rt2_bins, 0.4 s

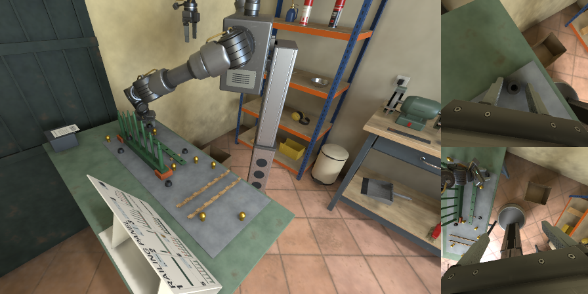R 361 -139 506, 0 0 -100, 0 -100 0, 110. L 596 9 22, 10 -44 -89, -97 -22 1, 47. Base. Camera -37 1026 710, 14 -79 -60, -98 -21 6

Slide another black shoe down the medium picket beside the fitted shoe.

0 128 128 128 128 128 128 0 128 128 128 128 128 128 238 128 128 128
